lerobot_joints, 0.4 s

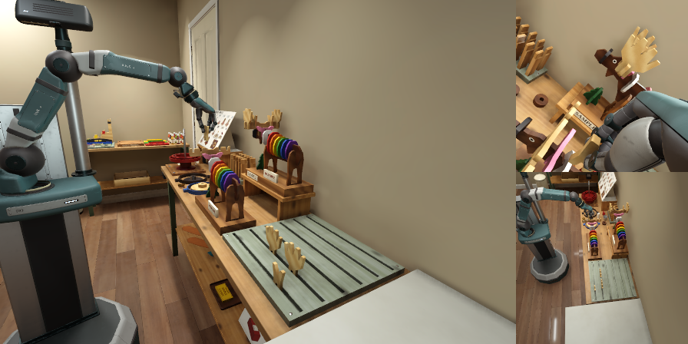R joints -75 21 76 46 -1, 207 610 1144, 1 -1 -100, 25 97 0, 4, tips 15 37 125, 25 55 127, 6 57 125. Torso joints 574. Base. Camera 1186 66 1254, -73 63 -26, 65 76 3
{"j1.pos": -75.0, "j2.pos": 21.3, "j3.pos": 76.0, "j4.pos": 45.9, "j5.pos": -0.5, "grip.pos": 4, "thumb_x.pos": 15.1, "thumb_y.pos": 36.8, "thumb_z.pos": 125.4, "index_x.pos": 25.2, "index_y.pos": 54.6, "index_z.pos": 126.5, "middle_x.pos": 6.0, "middle_y.pos": 57.4, "middle_z.pos": 125.3, "t1.pos": 573.9, "forward.pos": 0.0, "left.pos": 0.0, "turn_left.pos": 0.0}

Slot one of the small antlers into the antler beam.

{"j1.pos": -74.9, "j2.pos": 21.3, "j3.pos": 75.9, "j4.pos": 46.0, "j5.pos": -0.6, "grip.pos": 0, "thumb_x.pos": 18.4, "thumb_y.pos": 51.0, "thumb_z.pos": 121.1, "index_x.pos": 22.8, "index_y.pos": 46.4, "index_z.pos": 123.7, "middle_x.pos": 6.2, "middle_y.pos": 52.1, "middle_z.pos": 122.7, "t1.pos": 573.9, "forward.pos": -59.5, "left.pos": 0.6, "turn_left.pos": -1.3}
